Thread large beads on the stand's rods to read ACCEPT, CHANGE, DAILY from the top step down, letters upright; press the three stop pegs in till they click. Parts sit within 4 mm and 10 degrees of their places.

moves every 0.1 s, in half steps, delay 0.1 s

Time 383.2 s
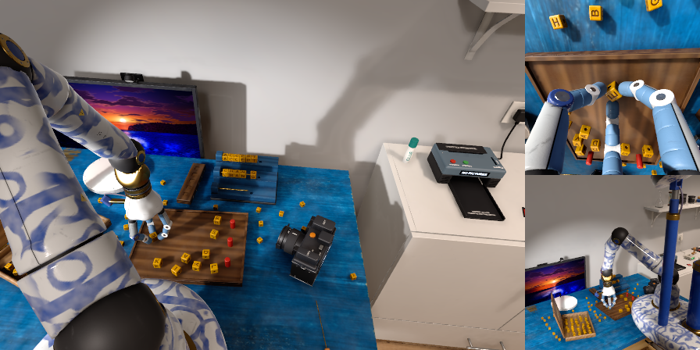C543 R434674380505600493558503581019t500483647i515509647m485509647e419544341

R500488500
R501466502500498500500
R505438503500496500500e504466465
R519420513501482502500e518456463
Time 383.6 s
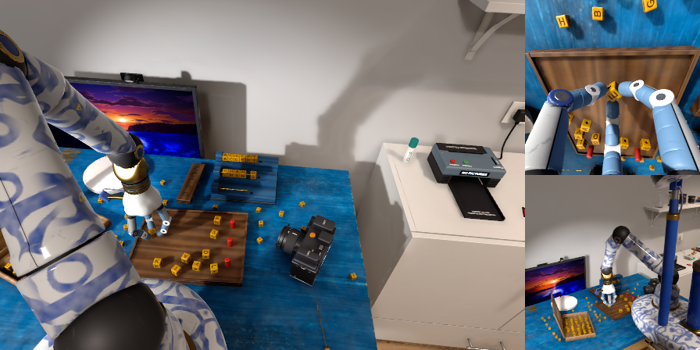C543 R435668381505600493557503582018t500483647i515509647m485509647e420542339

R540414529500460503500
R562428544498442504500
R577456553500428506500
R584478557501420504500
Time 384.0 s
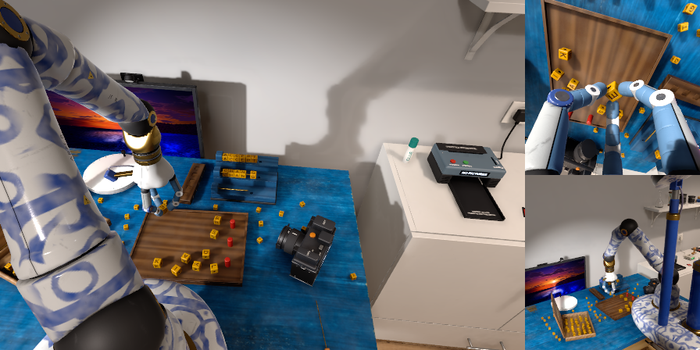C543 R445652388504600495526504597018t500483647i515509647m485509647e428533334

R586492560504416505500
R586500560504416505500
R588500559503416503500e562518539
R586500558504416502500
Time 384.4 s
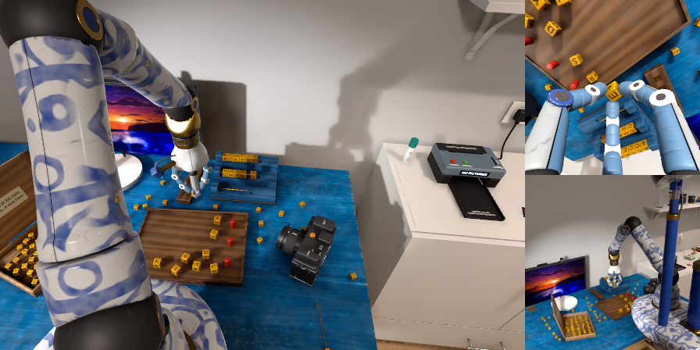C543 R464650401503600499463502593018t500483647i515508647m485509647e444533343

R584500557504416502500
R585500559504416499500
R586502560504416499500m505496497
R585508559504418499500
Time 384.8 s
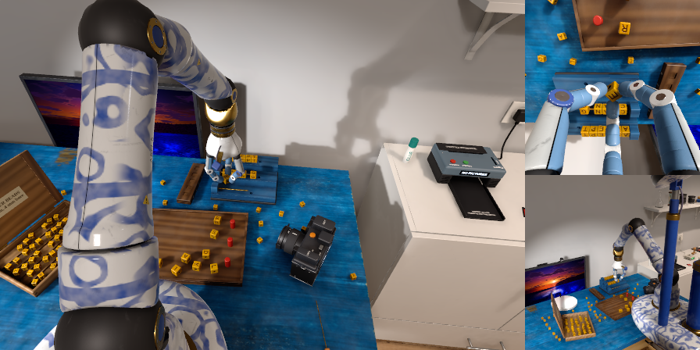C543 R484650414502600502414501552018t500483647i515508647m485509647e459538350

R586518558507418499500
R581526554506420498500
R573530551507428496500
R555524540506444498500
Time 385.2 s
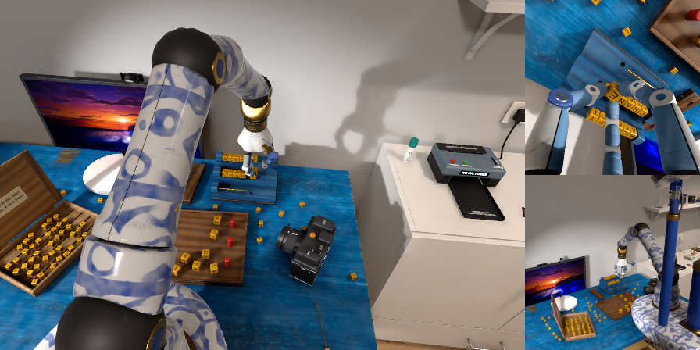C543 R502654426501600506400501493018t500483647i515508647m485508647e476549357

R532512522503466497500
R513502510503484497500
R503500503
hold
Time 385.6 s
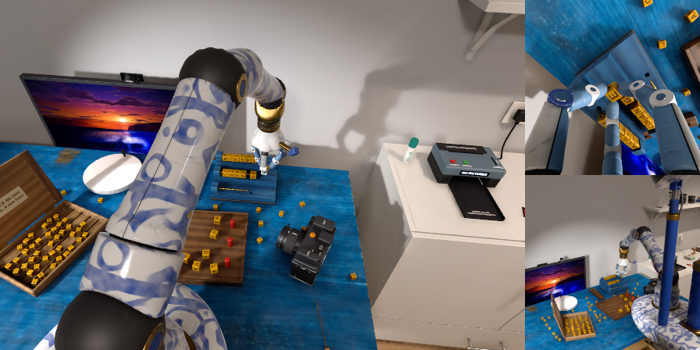C543 R509657431501600508405503470018t500483647i515508647m485508647e484556359

hold
R498504501500502500500
R498510501
R497520503497502500500
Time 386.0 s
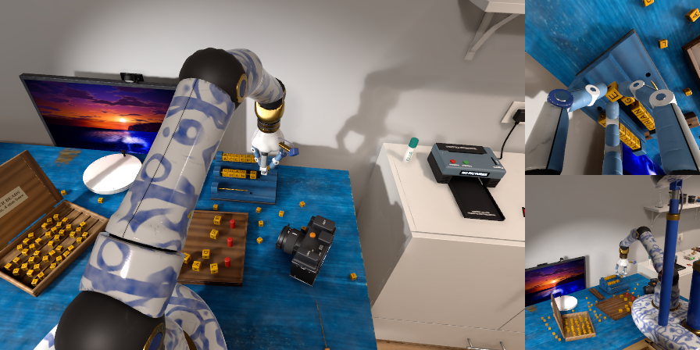C543 R509658431501600508404503471018t500483647i515508647m485508647e484556359

R495528504497504500500
R497528503
R497520500e492512509
R494512500
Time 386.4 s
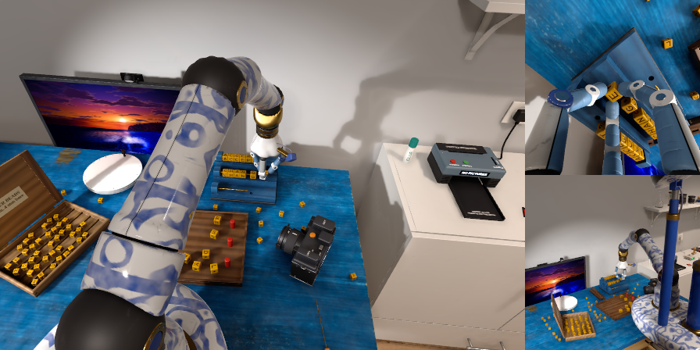C543 R508663432501600507404503473018t500483647i515508647m485508647e484560361

R490504501500500500500
R486500502
R483498502
R480498501
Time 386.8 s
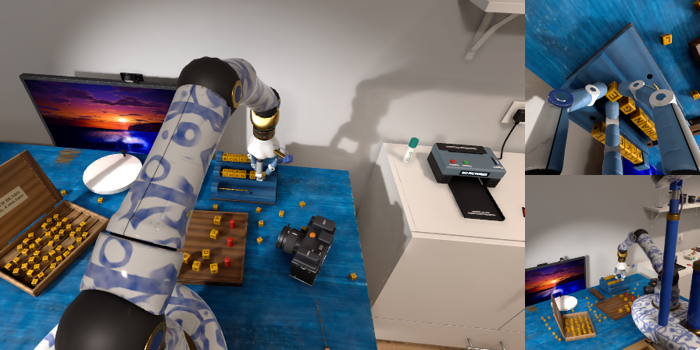C543 R506664432501600507404503473018t500483647i515508647m485508647e482560362

R480500501
R486500502
R493500501
hold
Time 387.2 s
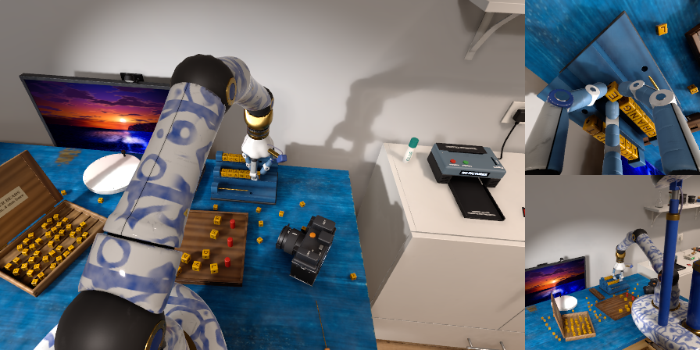C543 R502664433501600507404503473018t500483647i515508647m485508647e480560362

R499498498
hold
hold
R500500500
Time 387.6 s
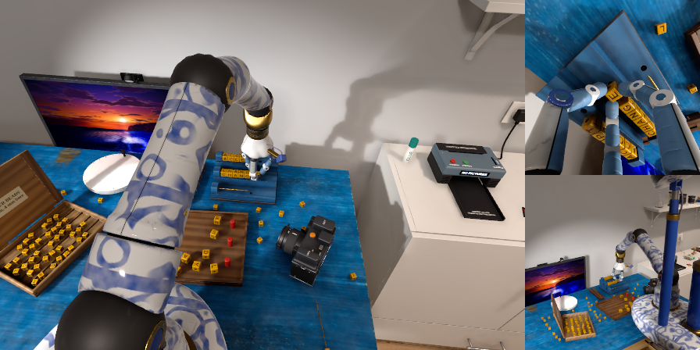C543 R502664432501600507404503473018t500483647i515508647m485508647e480559362

Rt500502499i497499499m503499499
Rt500501500i499500500m500500501
Rt500499500i501501500m499500500
Rt500498500i502501500m499501500
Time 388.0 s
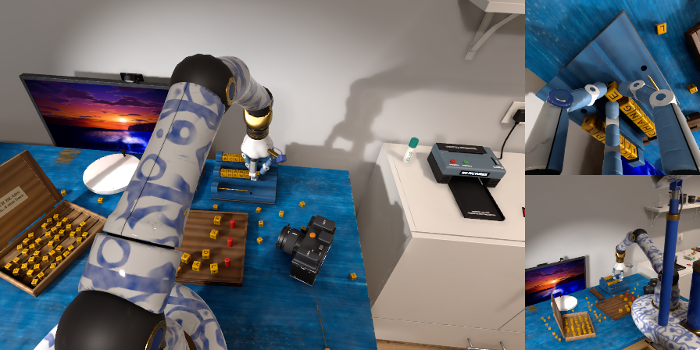C543 R502664432501600507404503473020t500483647i515509647m484509648e480560362

Rt500497500i502501500m498501499
Ri502501500
hold
hold
R500500500500500503500
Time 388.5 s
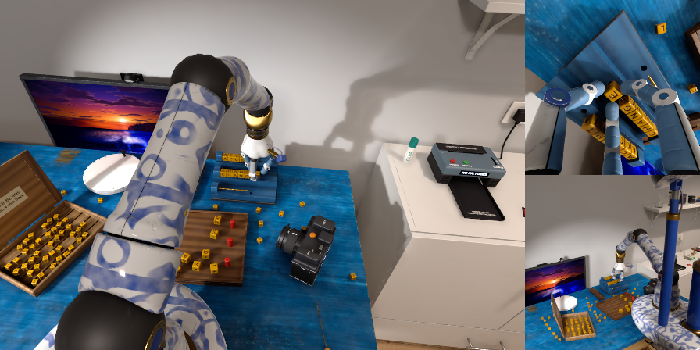C543 R502664432501600507404503473025t500480647i518510647m482510647e480560362

R502498499501500507500
R503498497502498517500
R505496493502496527500
R506496492505496533500
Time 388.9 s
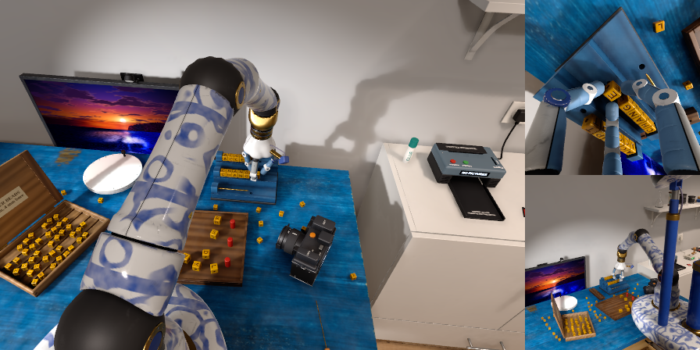C543 R502664432492599508404494472025t500480647i518510647m482510647e483560361

R505494493506498537500
R505494496506498534500m501501500
R505496496505498525500
R497498497502498514500
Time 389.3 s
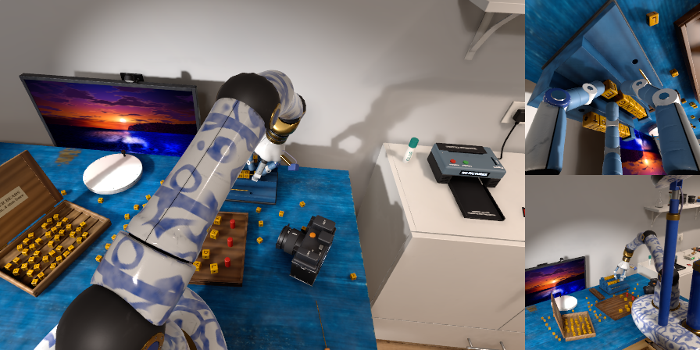C543 R502663431468594511409472469025t500480647i518510647m482510647e497564358

R490500498
R489500502
R486498502
R487500500
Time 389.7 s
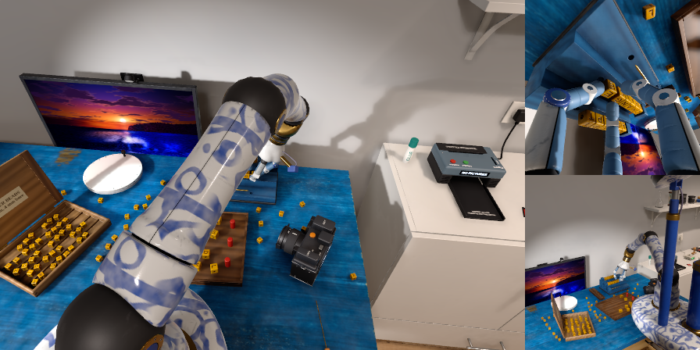C543 R500663431463592511411468468025t500480647i518510647m482510647e499565357

R492500499
hold
R497500500
hold
Rt500500499i500500499
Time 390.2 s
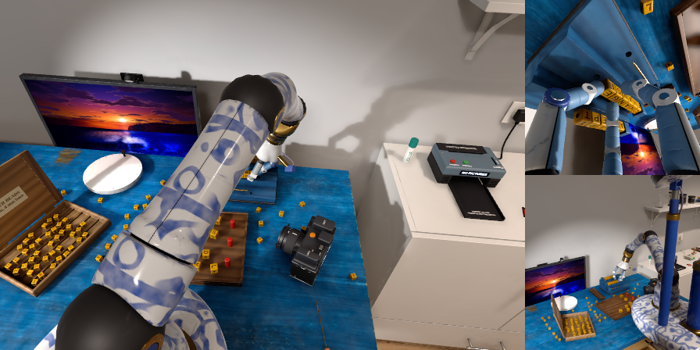C543 R499663431464593511410469468026t500479647i518510647m482510647e498565357

hold
R500494500
R500486500
R499474498500504500500t500501500
R498460494497508500500
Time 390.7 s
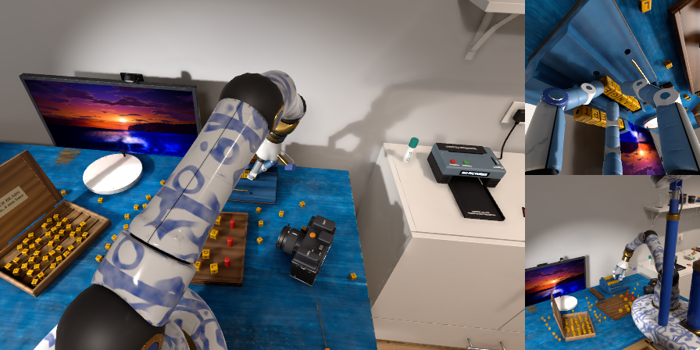C543 R498661431464592511410468469026t500479646i518510646m482510647e498564357

R494460484492524499500
R487476469482544500500
R480490459475562498500
R478498453472572498500
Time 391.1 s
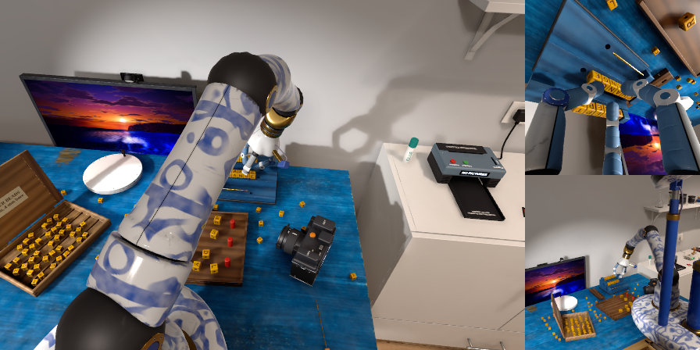C543 R496654426467594511406467496025t500479646i518510646m482510647e495555354

R475500450472578498500e447454490
R477498449470580496500
R477498449473580497500
R477500449475580495500
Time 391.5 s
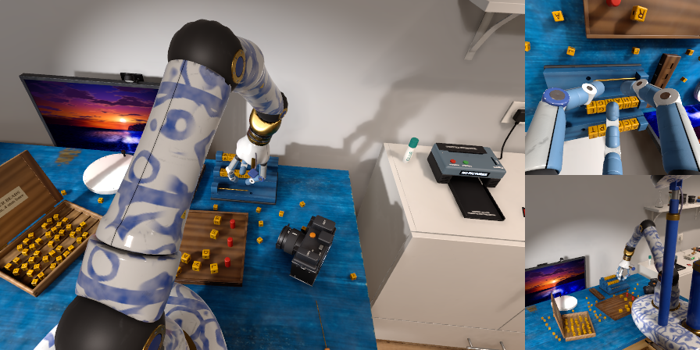C543 R491654415475596509421474556025t500480646i518510646m482510647e484544351

R477500449478582495500
R475498450479582494500
R475498450481582493500
R477498449483582493500
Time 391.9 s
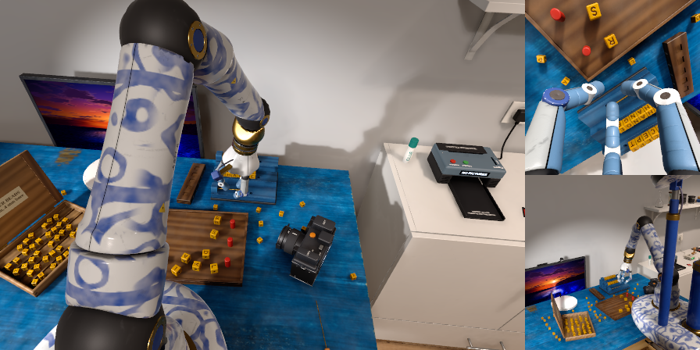C543 R486654403483598507471488595025t500480646i518510646m482510647e472537347

R476500447485582495500
R477500449486584493500e439484484
R477500449488584492500
R475500450491584492500
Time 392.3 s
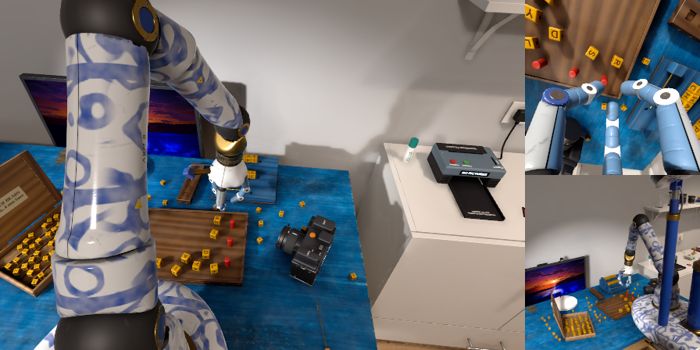C543 R481654392492599505533498594025t500480646i518510646m482510647e460532343

R477504449491584492500
R477514449492584491500
R475530450495584491500
R477548449498584491500
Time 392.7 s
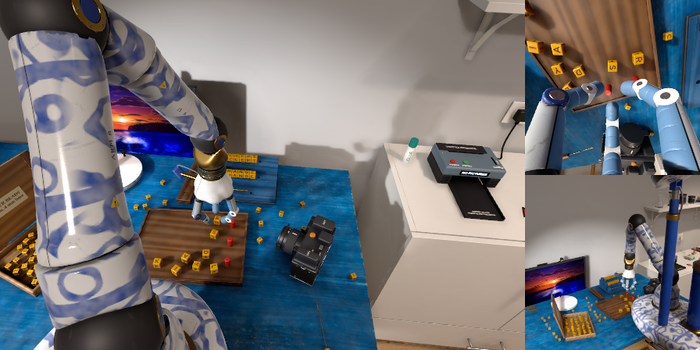C543 R476656380500600503584499555025t500480646i518510646m482510647e448529339

R478552450499580490500
R479542454502572490500e447526509
R484526466502556493500e457518502
R492512481502534496500
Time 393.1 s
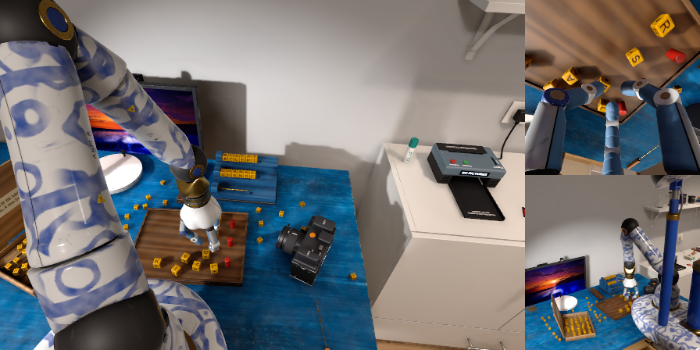C543 R471666370507600501600493500025t500480646i518510646m482510647e437534341

R497504490500514497500
R499500496499504498500
hold
hold
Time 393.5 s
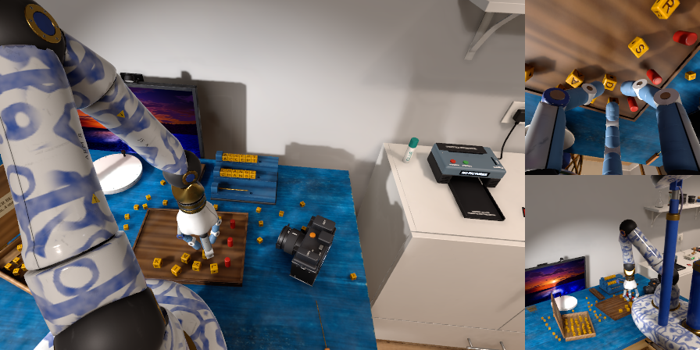C543 R470667368509600500599491489025t500480646i518510646m482510647e433535341

R498504501
R497512500
R499522498501500502500
R500528500
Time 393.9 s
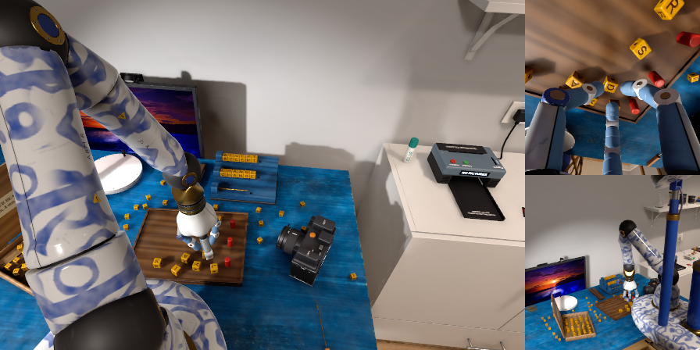C543 R470669368509600500599491489025t500480646i518510646m482510647e433536342

R500524500
R500516500
R500506500
hold
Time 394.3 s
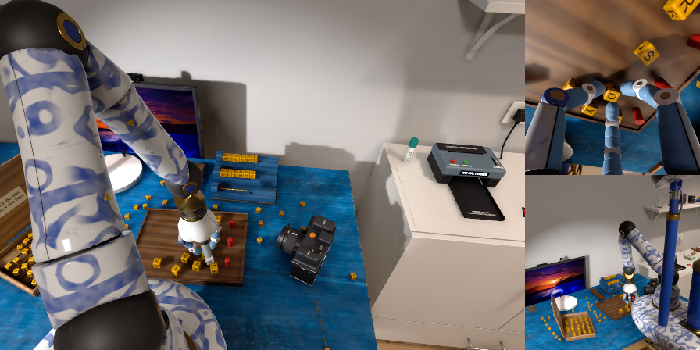C543 R470674368509600500599491489025t500480646i518510646m482510647e437539346

hold
Rt500504500i496498500m505497500
hold
Rt500504500m505497500
Rt500501500i499500500m502499499
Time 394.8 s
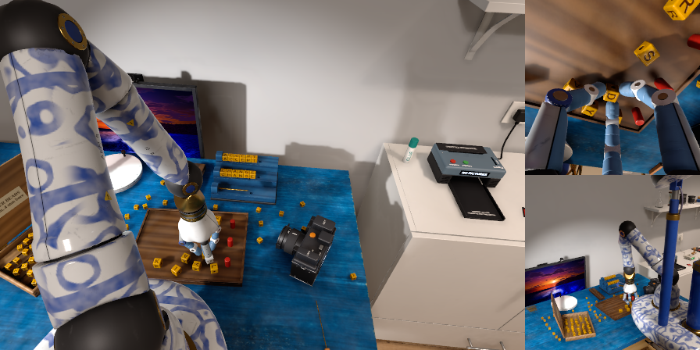C543 R470674368509600501599491489020t500482647i516509647m485509647e437539346

Rt500503499i495497498m506497497
Rt500503498i495497497
R500496500
R500488500
R501466502500498500500
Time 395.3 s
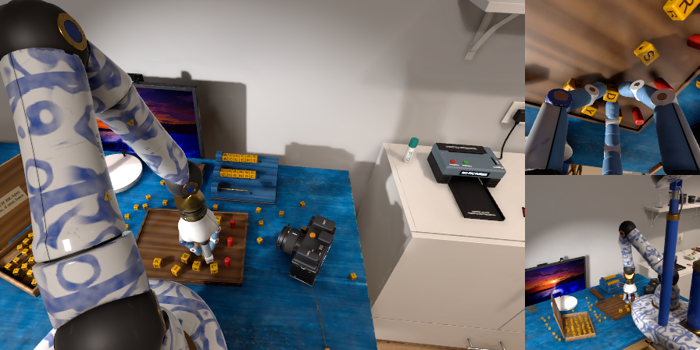C543 R470674368509600500599491489018t500483646i515509646m486508647e437538346

R502440506500496500500m504498498
R511432519498484501500
R525442542498464501500
R540460568498446501500
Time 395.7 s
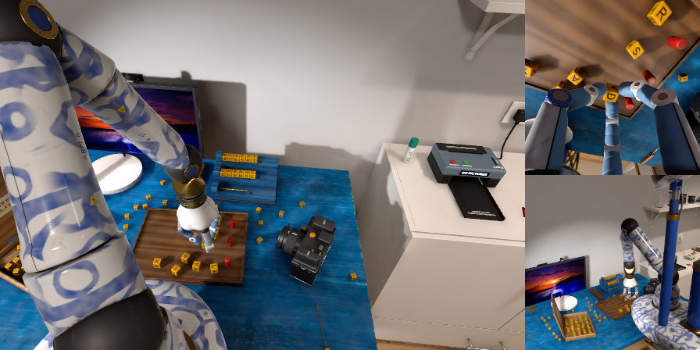C543 R471663370508600501600492495018t500483646i515509646m486508647e434533338

R552482588498430501500
R557496596498422501500
R558500601500420503500e561530553
R558500601503418503500e563534549
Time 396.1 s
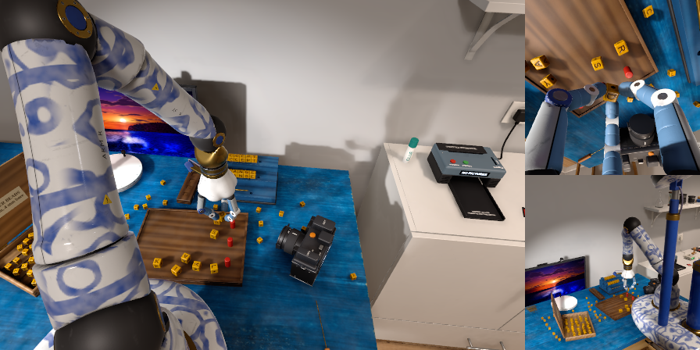C543 R482657388506600503590493544018t500483646i515509646m486508647e444534344

R558500601504418502500
R555500595504424502500
R550500586504432499500
R538502565504446499500
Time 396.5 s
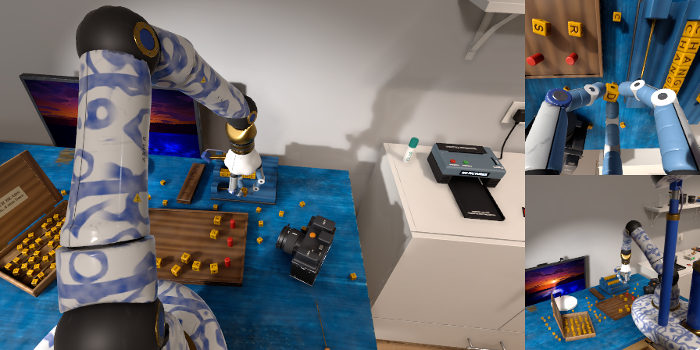C543 R495657410502600506548494587018t500483646i515509646m486508647e458543354

R520502538503468500500
R507500518503486500500
R502498506503496500500
hold
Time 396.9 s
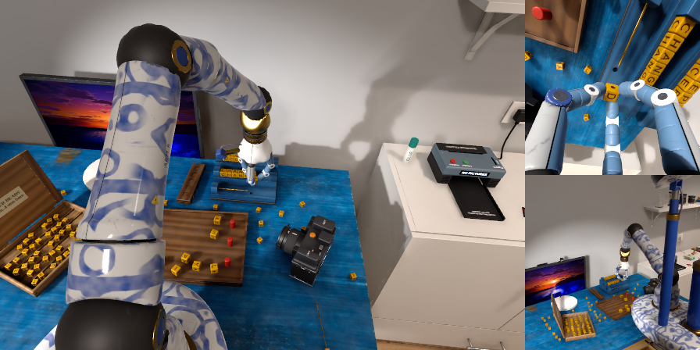C543 R500657419501600508522492597018t500483646i515509646m486508647e465548358

hold
hold
R497504500
R498510501500502500500
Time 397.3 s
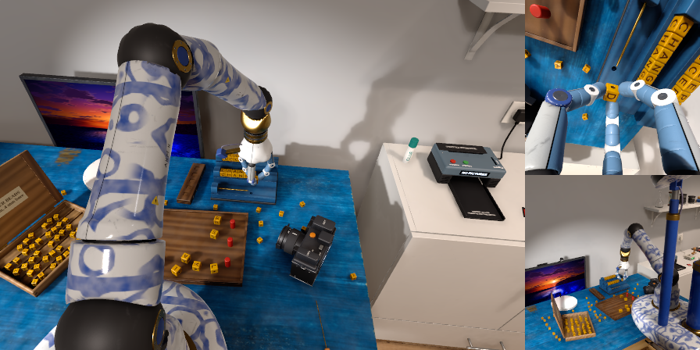C543 R500657420501600508522492597018t500483646i515509646m486508647e465548358

R497522503502506499500
R495532504500508497500
R494540505500508497500
R494544505500506497500
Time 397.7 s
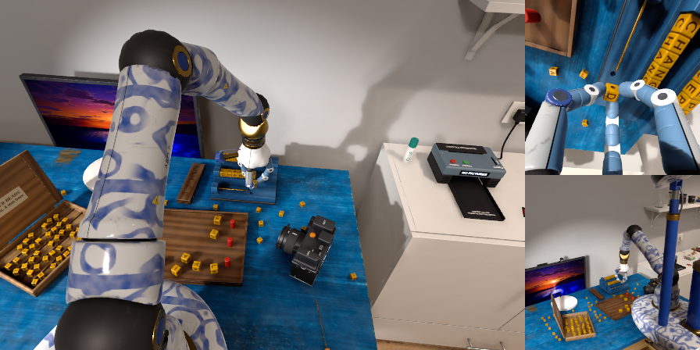C543 R500663420502600508526491596018t500483646i515509646m486508647e464551360

R497536503500504497500
R497524500
R496512501502502499500
R493504501
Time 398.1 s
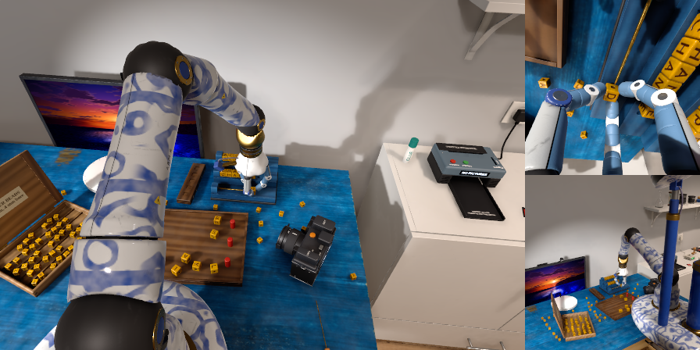C543 R499670421504600508529491595018t500483646i515509646m486508647e464556363

R487500500
R483498502
R483498502
R484500500
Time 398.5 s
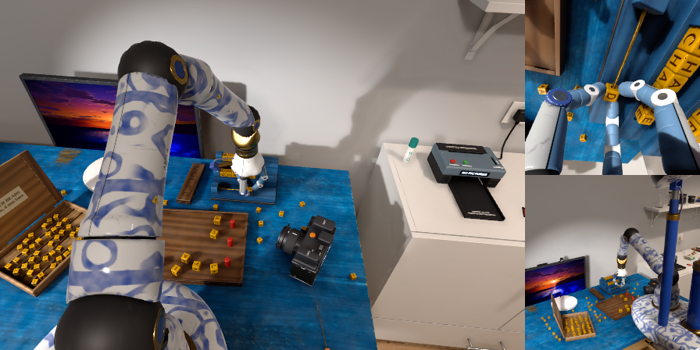C543 R496670421504600509529490595018t500483646i515509646m486508647e462556363

R487500500
R493498501
R497498500
hold
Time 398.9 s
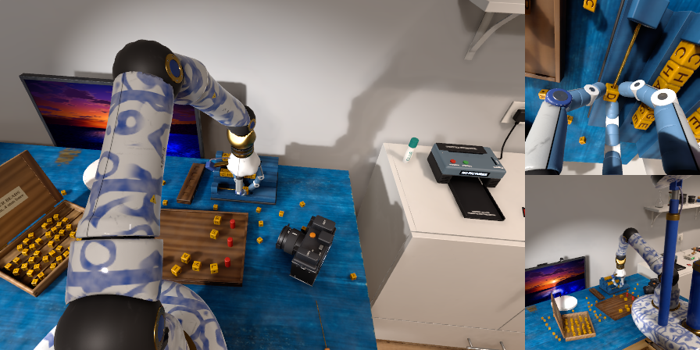C543 R494670421504600509529490595018t500483646i515509646m486508647e460555362

R500500500
hold
Ri497498499m504498498
Rt500501500i499499500m501499500
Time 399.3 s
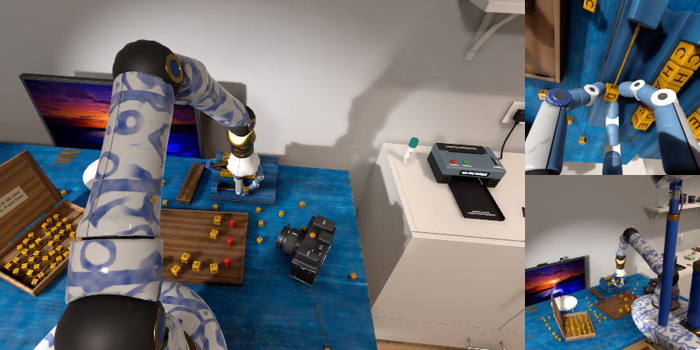C543 R493670421504600509529490595018t500483646i515509646m486508647e460555362

Rt500499500i501500500m499500500
Rt500498500i501501500m499501500
Rt500498500i501501500m498501500
hold
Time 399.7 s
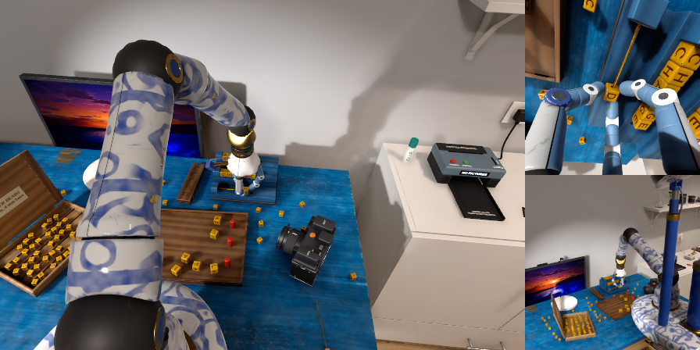C543 R493670421504600509529490595021t500481646i517509646m485509647e460555362

R500498500
R500490500m498501500
R500478500
R497456497500494500500t500499500
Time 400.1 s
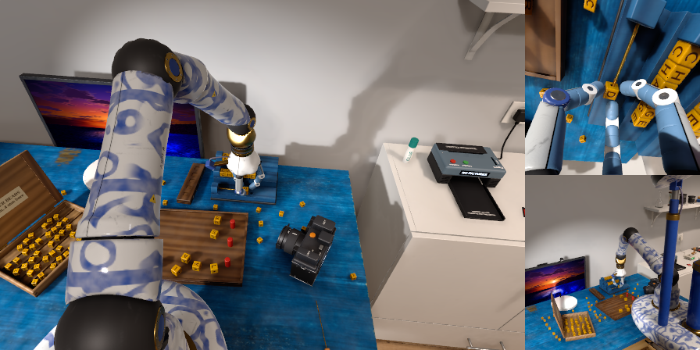C543 R493668422504600509529490595024t500480646i517510647m483509647e460555362

R494438490497486500500i501501500
R486440475496466498500
R476452463495446497500e493452464
R468474451493430498500e495456467
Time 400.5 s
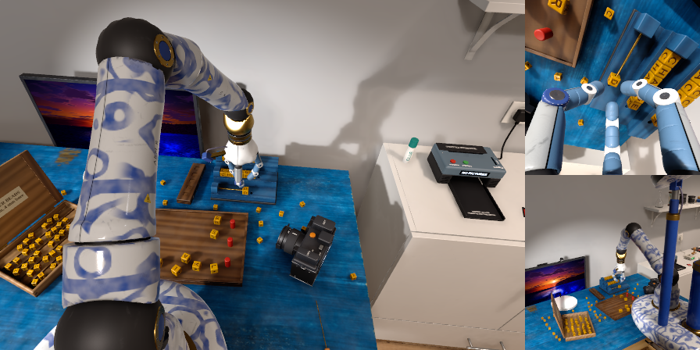C543 R491657418504600508510491599025t500479646i518510647m482510647e459546357

R466490445492422499500e505462469
R466498442492420499500
R465500443492418499500
R465500443492418499500
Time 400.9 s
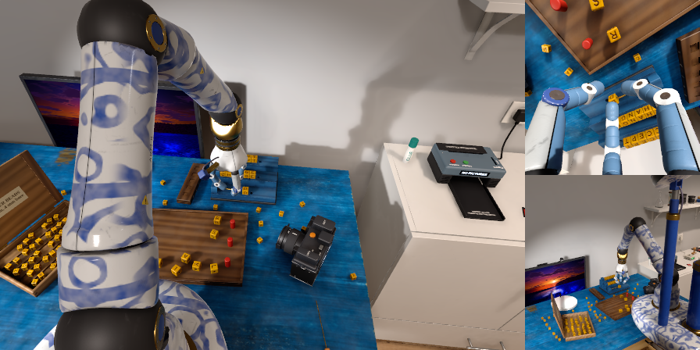C543 R483654405502600504452497588026t500479646i518510647m482510647e460537349

R463500442493418501500
R465498443494418502500
R465498443494418502500
R465500443494420502500
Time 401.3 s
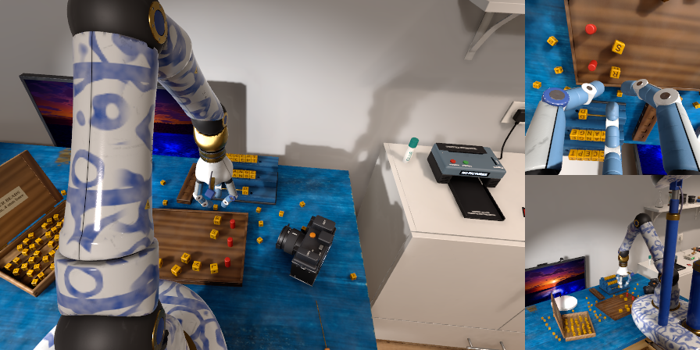C543 R475654393500600501409500542026t500479646i518510647m482510647e463531342

R465502443495420504500
R466510442494418505500
R466522442494418505500
R465538443495420507500e507506508
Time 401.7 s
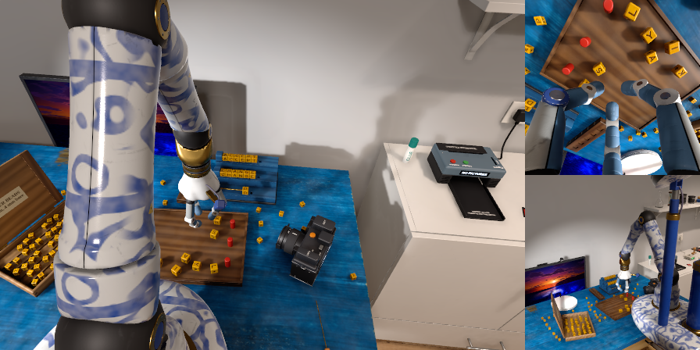C543 R467656380499600497402498481026t500479646i518510647m482510647e465527337

R465550443497420508500
R467546449498426507500
R472532455498438507500
R481516469498458504500
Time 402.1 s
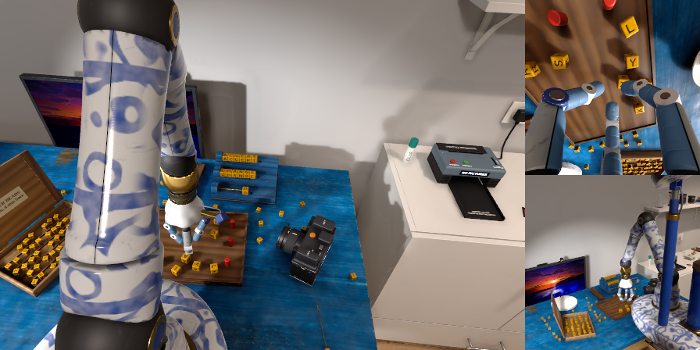C543 R460666368497600493429493430026t500479646i518510647m482510647e467529340

R490506485500478503500
hold
hold
R502498499
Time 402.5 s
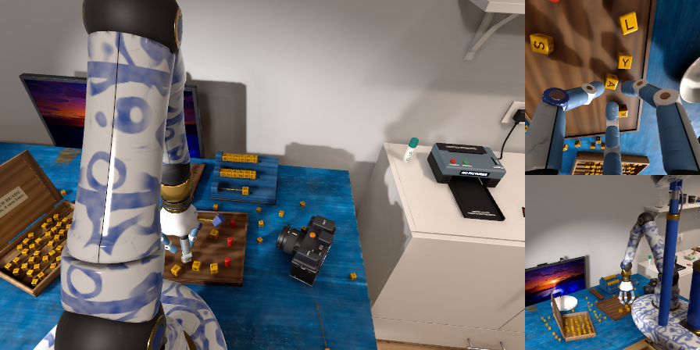C543 R458668365497600492441492420026t500479646i518510647m482510647e467530341

hold
R500500500
R500504500
R503510500500498500500
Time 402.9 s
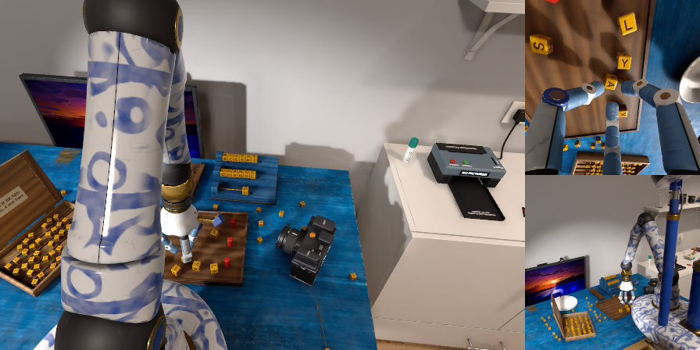C543 R458668365497600492441492420026t500479646i518510647m482510647e468530341

R504522499
R502530499
R500524500
R500514500500500500500
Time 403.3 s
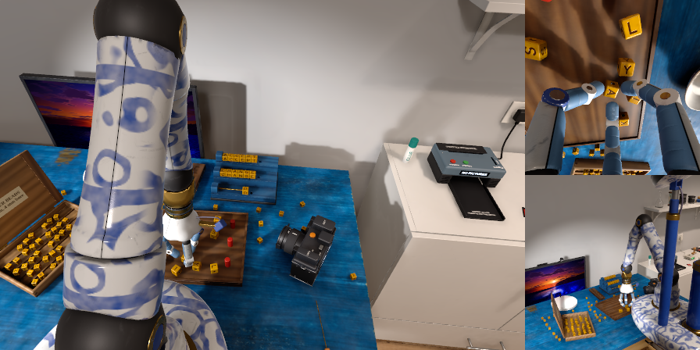C543 R458673364497600492441491419026t500479646i518510647m482510647e468533344

R502506499
hold
R500500500
hold
Rt500502500i498499500m503498499
Rt500504500i496498500m505497499
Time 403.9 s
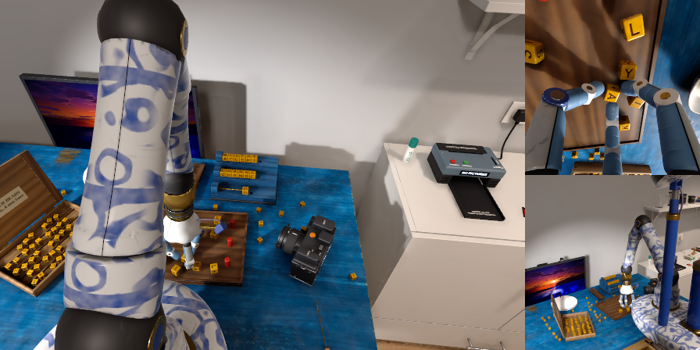C543 R458674364497600492441492419026t500479646i518510647m482510647e468534346

Rt500504500
Rt500504500i496497500m504498500
Rt500501499i498499499m502499499
Rt500503498i495497497m505498497
